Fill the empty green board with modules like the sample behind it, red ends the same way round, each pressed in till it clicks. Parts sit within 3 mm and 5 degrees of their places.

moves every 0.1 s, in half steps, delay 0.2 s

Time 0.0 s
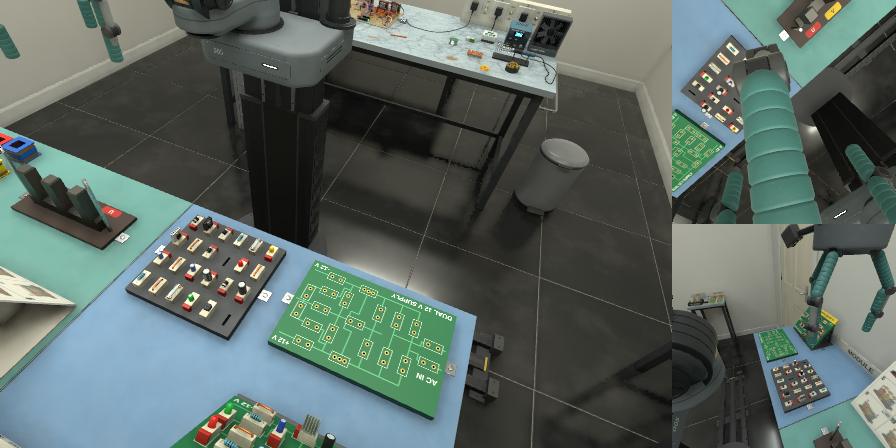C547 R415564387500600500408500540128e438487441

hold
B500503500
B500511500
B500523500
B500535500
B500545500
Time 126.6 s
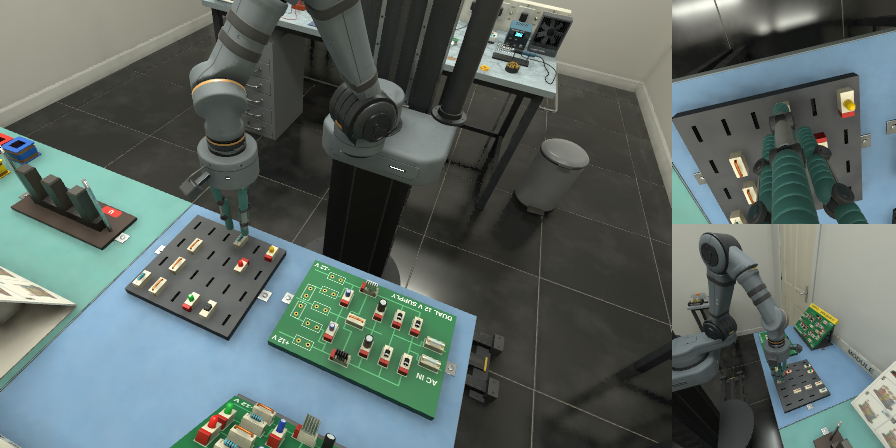C547 R462650388500600500599500512026e496531404

R500516498
R502532498
R502542500
R502542500
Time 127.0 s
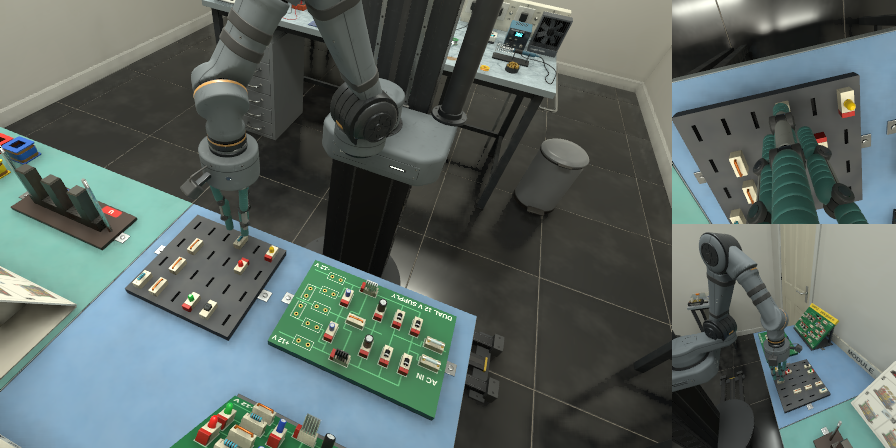C547 R462651388500600500599500512026e496531403

R500532500
R500520500
hold
hold
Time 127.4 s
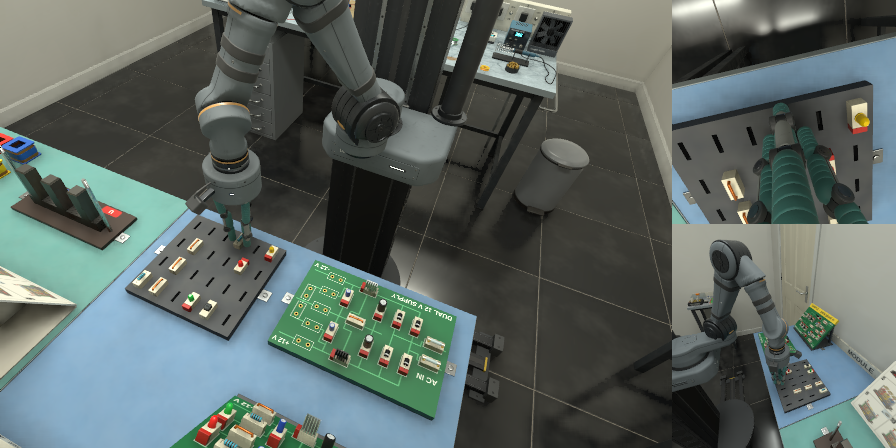C547 R463660388500600501599500512026e490535400

hold
R500500500500502500474
hold
hold
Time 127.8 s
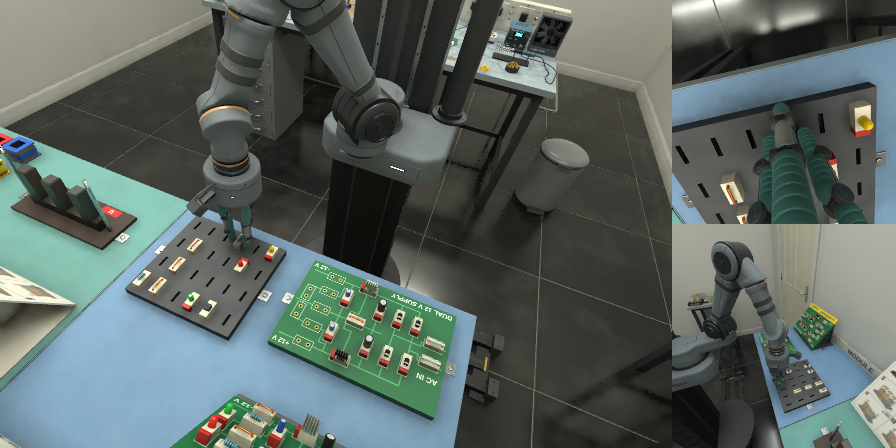C547 R463661388500600500599500512026e489535400

hold
hold
hold
hold
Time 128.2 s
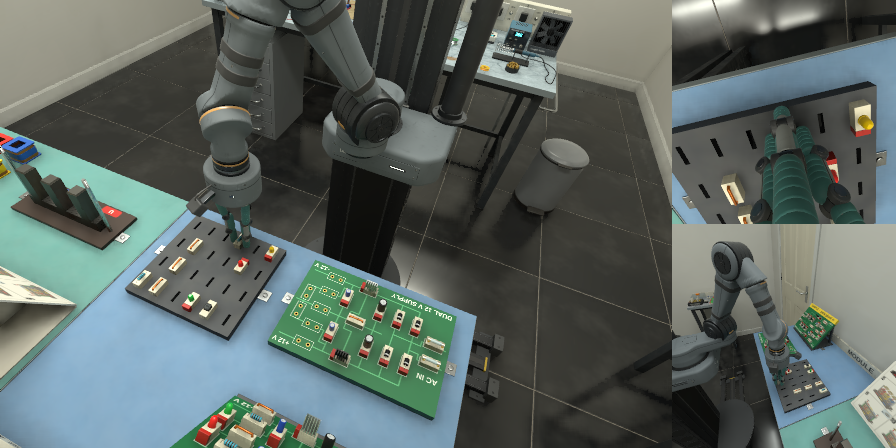C547 R463661388500600500599500511020e489535399

hold
hold
hold
R500484500
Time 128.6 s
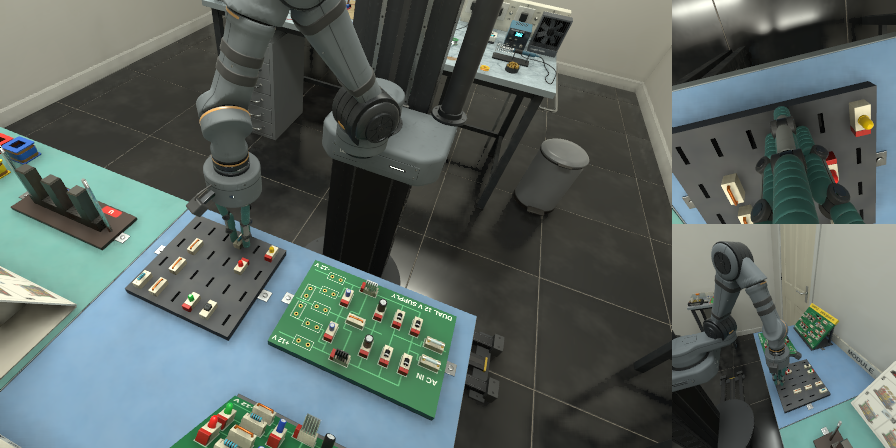C547 R463661388500600500599500511019e489535399

R502468498500498500500
R508454496500496500500
R518450489500492500500
R543456472500478500500
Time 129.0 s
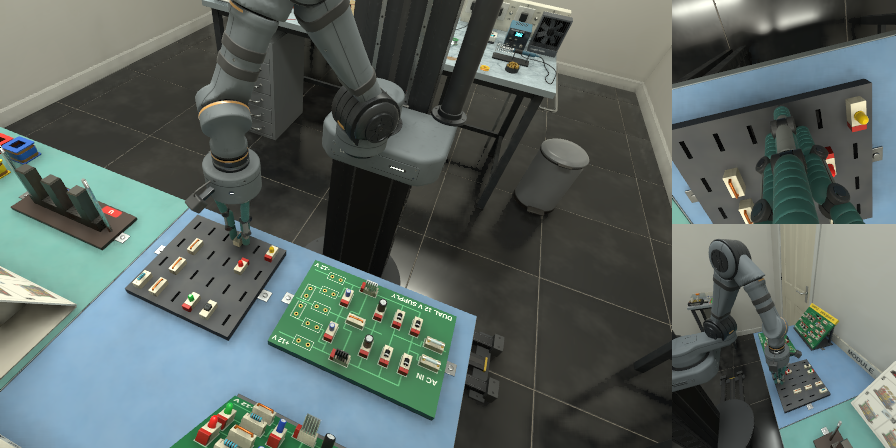C547 R463657388500600500599500512019e492533401

R566468457500462498500
R578482450500438498500
R578494450500420498500
R572500455500412498500
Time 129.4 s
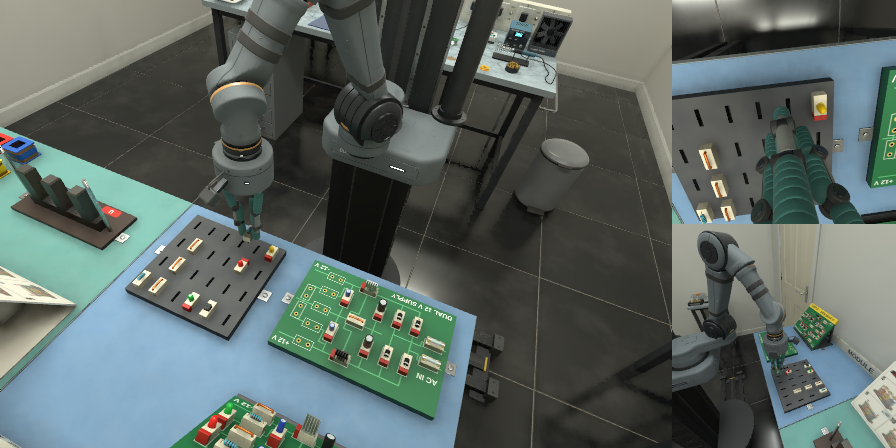C547 R471648382499600500596501528019e504529402

R564502459500410498500
R562502461498410498500
R564500459498412498500
R570504455498418500500
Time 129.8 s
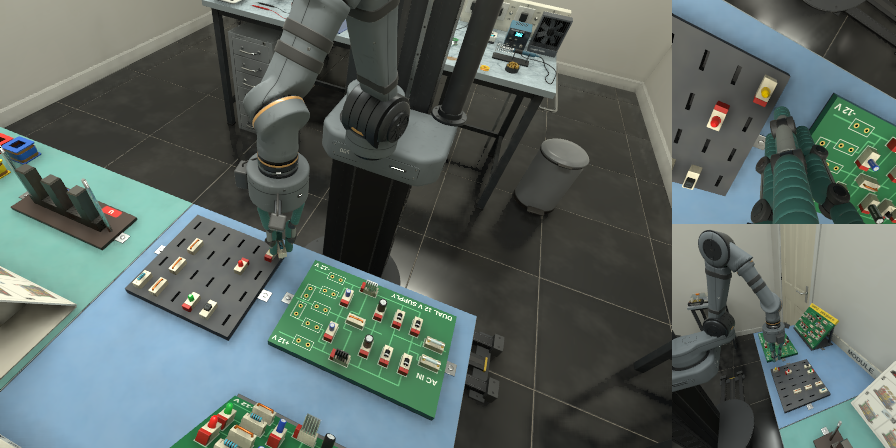C547 R487647372500600501561500579019e513528399

R574512452500428500500
R566524459500448498500
R549532468500468498500
R529534481498484498500
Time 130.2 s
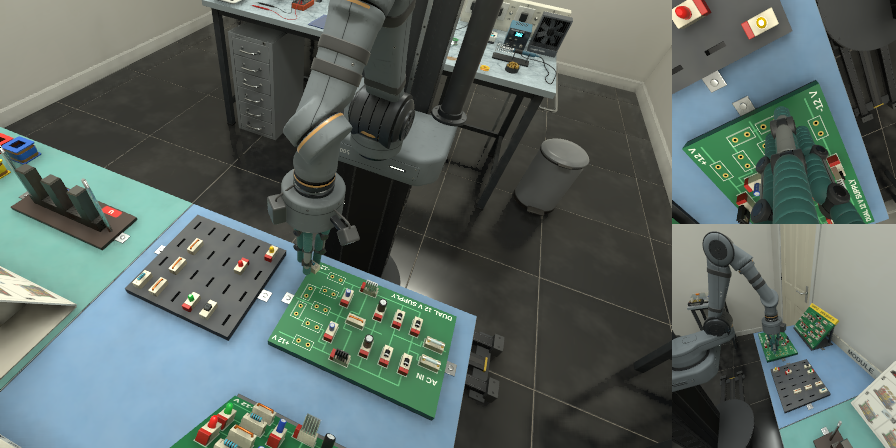C547 R501648363499600501505500600019e520529394

R516532489498492498500
R506518496
hold
R500500500
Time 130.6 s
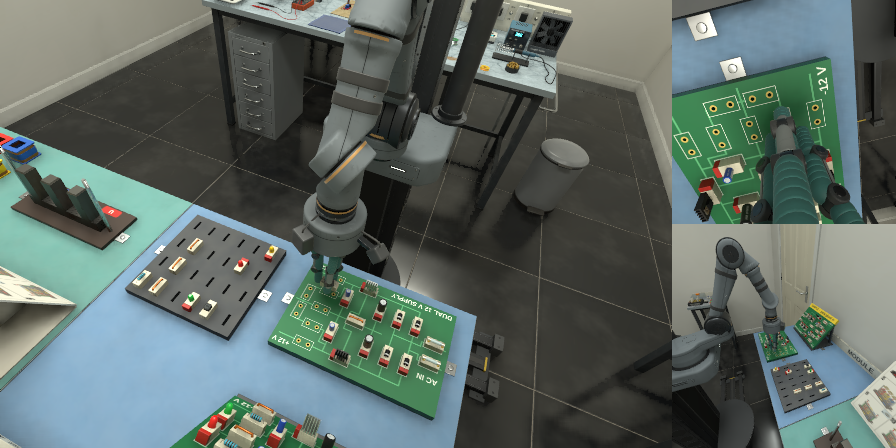C547 R509655358500600500488500599019e522532386

R500500502
hold
R500502500
R500506500
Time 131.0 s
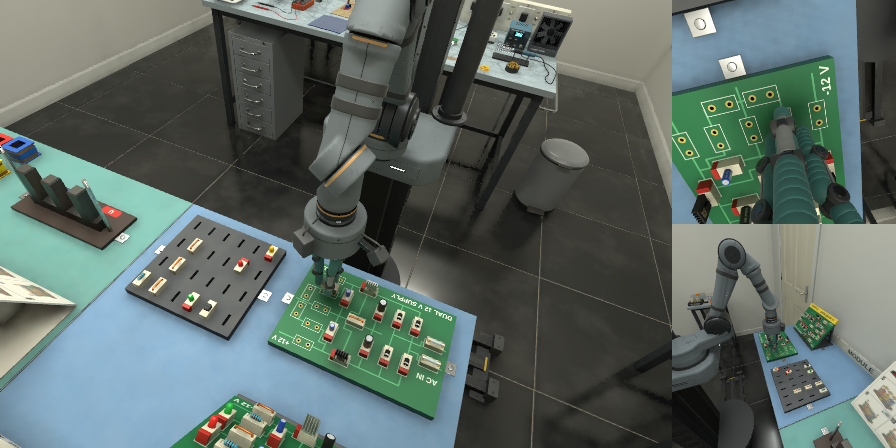C547 R509656358500600500488500599019e521532386

R500512500
R500516500
R500518500
R500522500
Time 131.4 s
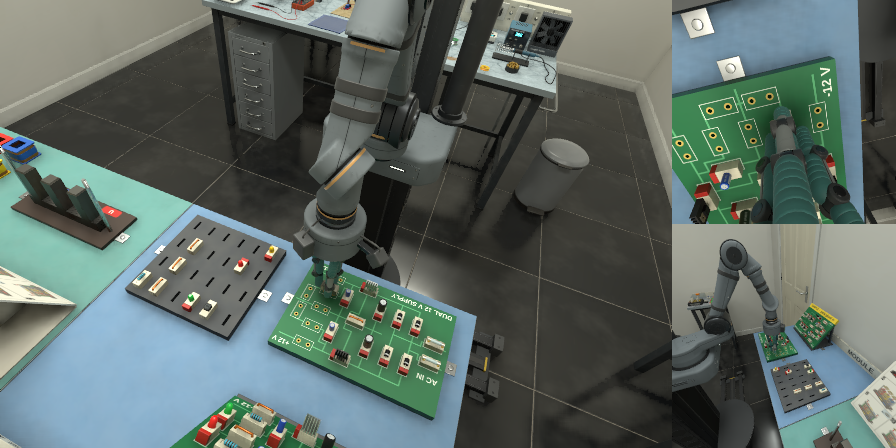C547 R509658358500600500488500599019e521533385

R500524500
R500526500
R500522500
hold
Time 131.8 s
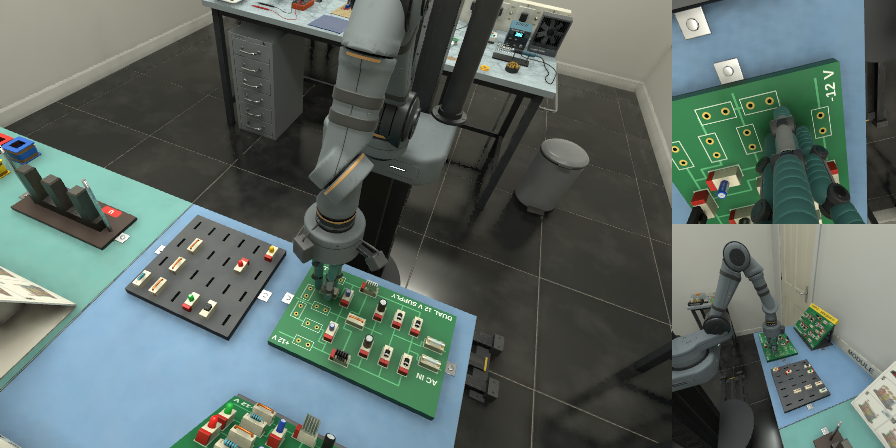C547 R509660358500600499489501599019e520534382

R500512500
R500500500
R500498500
hold
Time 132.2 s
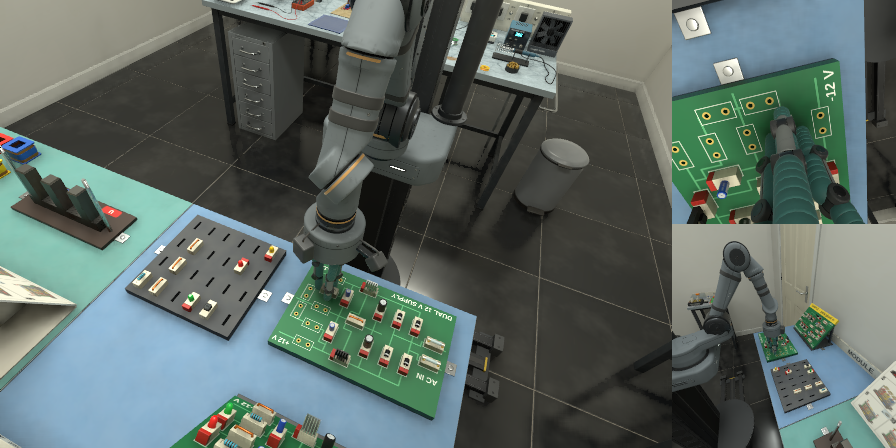C547 R509660358500600499489501599019e520534382

hold
R500498500500500500510
R500498500500500500507
hold
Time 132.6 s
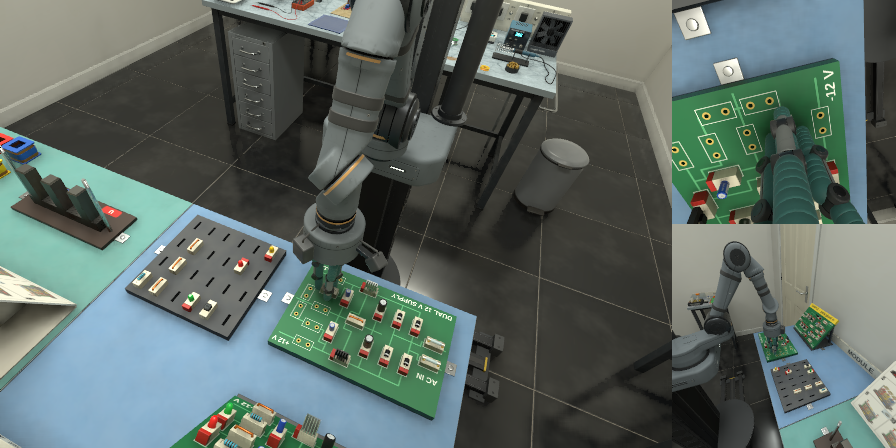C547 R509660358500600500488500599020e520534382

hold
R500496500
R500480500
R496462502500498502500
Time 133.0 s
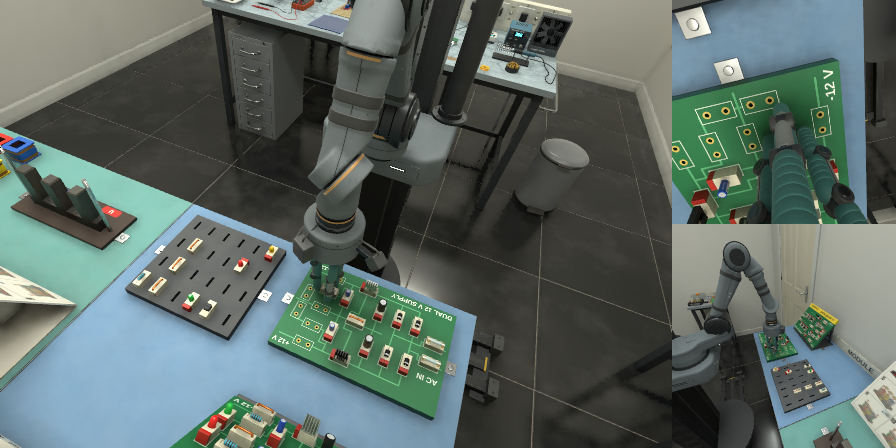C547 R509660358500600500489500599026e520534383

R480452507500494502500
R459452512500488500500
R429464519500474498500
R405478527502458500500
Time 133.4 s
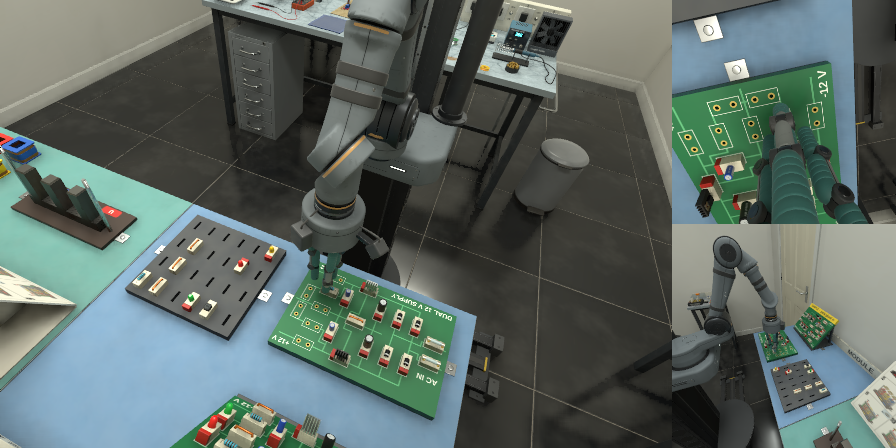C547 R506652359499600500485500599026e522530389

R393492531502438500500
R395498531500420500500
R401500531500410500500
R407500528500408500500
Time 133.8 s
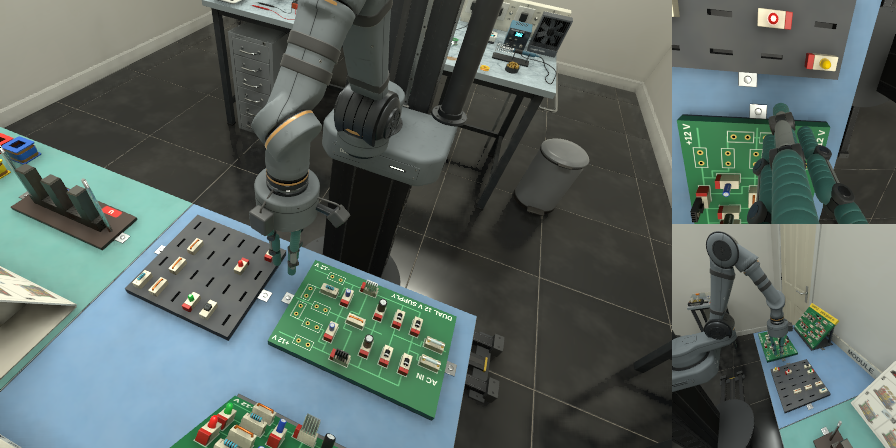C547 R487648364500600500451500587026e511529395

R409500526500406500500
R405500529500408502500
R401500531500420502500
R397500531500432500500
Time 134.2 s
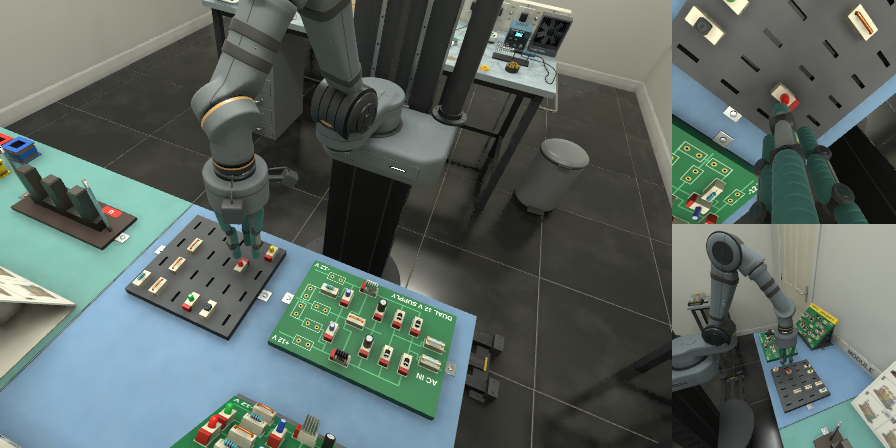C547 R466647371500600500407500537026e495530399

R407504526500452500500
R421508522500470500500
R441510517500484502500
R459512514500492502500
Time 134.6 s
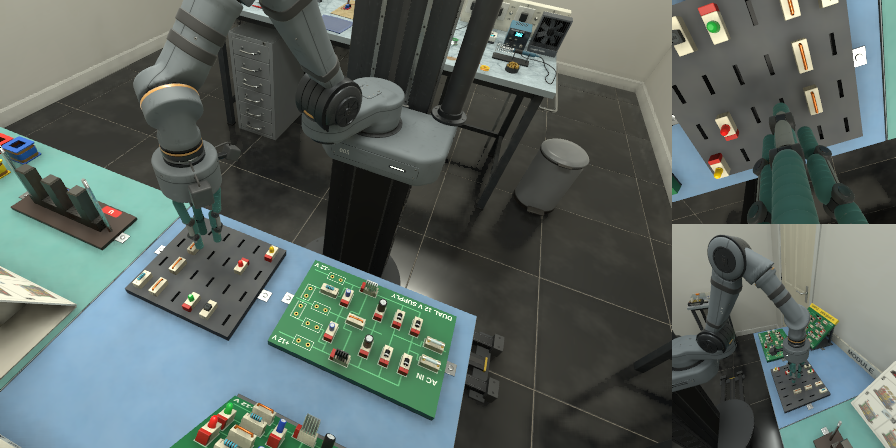C547 R446648377501600500400501494026e480533404

R478510507498496502500
R492504502
hold
hold
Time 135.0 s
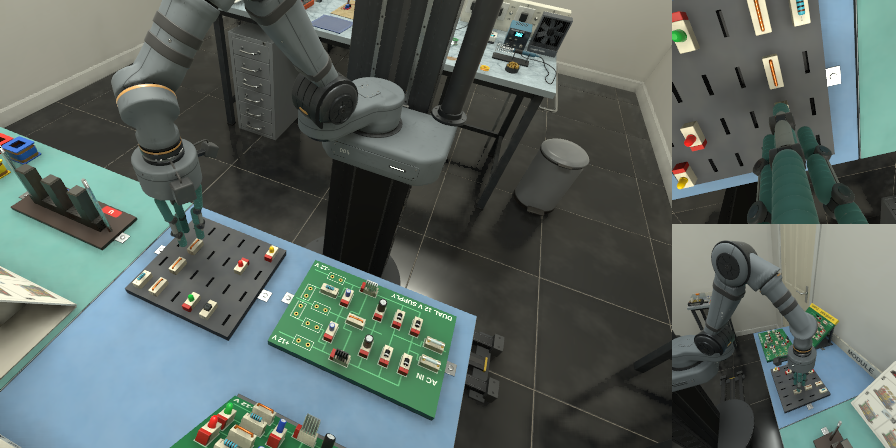C547 R438650379500600500401500488026e473536405

R500516498
R500532498
R500542500
R500542500500502500500
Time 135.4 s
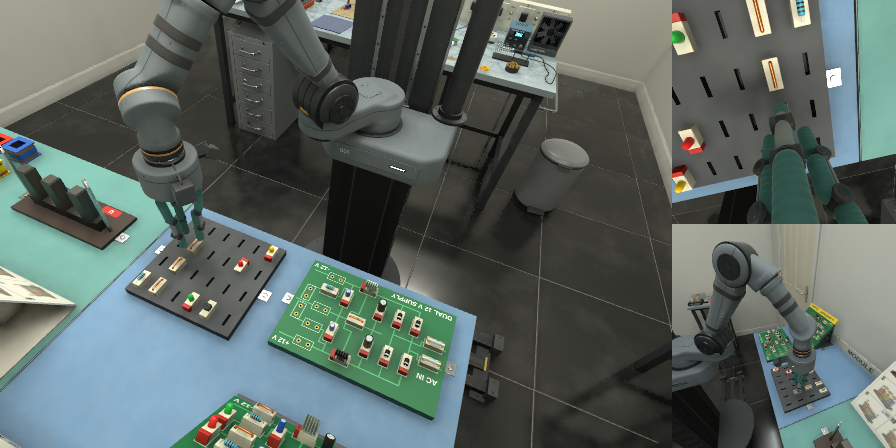C547 R438652379500600500401500488026e472536404

R500532500
R500518500
R500508500
hold
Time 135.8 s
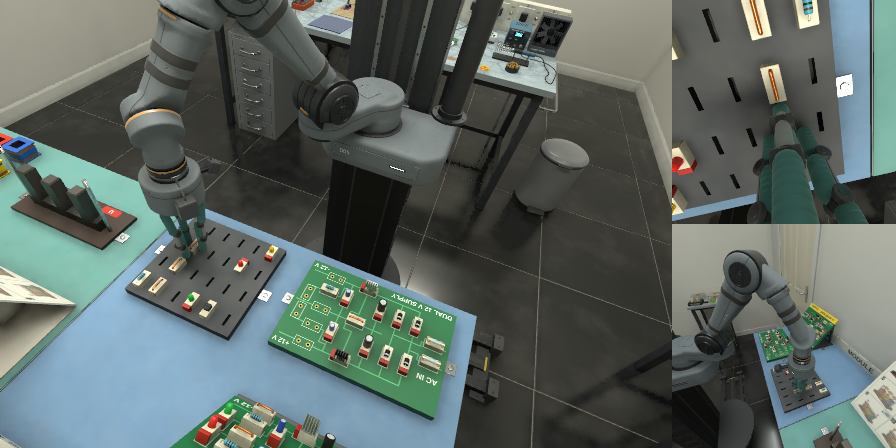C547 R438660379500600500401500488026e468540401

hold
R500498500500500500474
hold
hold
hold
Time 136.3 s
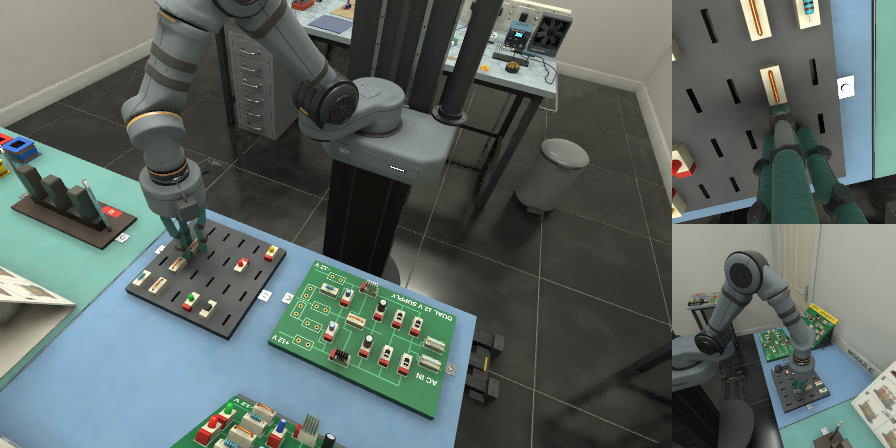C547 R438661379500600500401500489026e468540401

hold
hold
hold
hold
